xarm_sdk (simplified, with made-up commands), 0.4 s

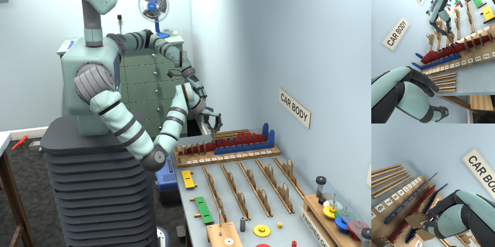R 445 -50 105, 6 0 -100, 99 8 6, 0, tips 13 33 104, 18 45 105, 3 45 105. L 407 193 137, 0 0 -100, -70 71 0, 30, tips 12 -18 105, 18 -60 106, 4 -61 105. Base. Camera 265 -1309 751, 5 90 -43, 100 -8 -5
right.set_servo_cartesian([445.4, -50.2, 104.6, 176.4, 0.3, 94.6])
right.set_gripper_position(0)
right.move_thumb(13.3, 33.2, 103.9)
right.move_index(18.1, 45.3, 105.0)
right.move_middle(3.4, 45.0, 105.3)
left.set_servo_cartesian([407.5, 193.2, 136.7, -180.0, 0.0, -135.3])
left.set_gripper_position(314)
left.move_thumb(12.5, -18.0, 104.8)
left.move_index(17.9, -60.2, 106.0)
left.move_middle(3.6, -60.5, 105.5)
base.move(0.0, 0.0, 0.0)

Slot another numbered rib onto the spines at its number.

right.set_servo_cartesian([432.6, -36.0, 93.2, 176.5, 0.3, 94.6])
right.move_thumb(14.0, 43.4, 100.1)
right.move_index(17.1, 39.0, 102.6)
right.move_middle(3.8, 41.5, 103.7)
left.set_servo_cartesian([407.4, 193.2, 136.8, -180.0, 0.0, -135.3])
left.set_gripper_position(316)
left.move_thumb(12.2, -18.1, 104.8)
left.move_index(17.9, -60.3, 106.0)
left.move_middle(3.9, -60.9, 105.4)
base.move(0.0, -0.1, 0.0)
